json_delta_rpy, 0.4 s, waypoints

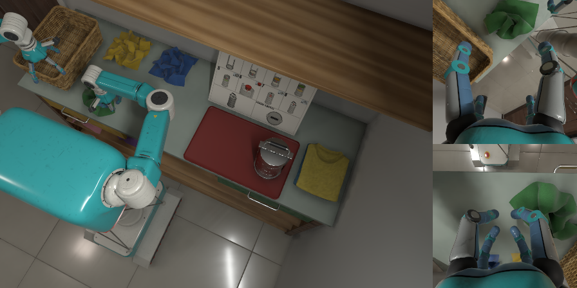R 358 91 87, 0 0 -100, 71 70 0, 32, tips 0 -23 123, 22 0 123, 0 23 123, -22 0 123. L 339 299 275, -1 0 -100, 0 -100 0, 126, tips 0 73 123, 73 0 123, 0 -73 123, -73 0 123. Base. Camera -44 -583 1330, 31 14 -94, 40 -92 0

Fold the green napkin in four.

{"right": {"position": {"x": -0.9, "y": 31.1, "z": -39.2}, "rotation": {"roll": 0.3, "pitch": -0.2, "yaw": 0.0}, "grip": 0.26, "thumb": {"thumb_x": 0.0, "thumb_y": 0.4, "thumb_z": -0.2}, "index": {"index_x": 0.3, "index_y": 0.0, "index_z": 0.1}, "middle": {"middle_x": 0.0, "middle_y": 0.3, "middle_z": 0.1}, "ring": {"ring_x": -0.3, "ring_y": 0.0, "ring_z": 0.1}}, "left": {"position": {"x": 0.1, "y": -0.5, "z": 0.1}, "rotation": {"roll": 0.0, "pitch": 0.1, "yaw": 0.0}}}
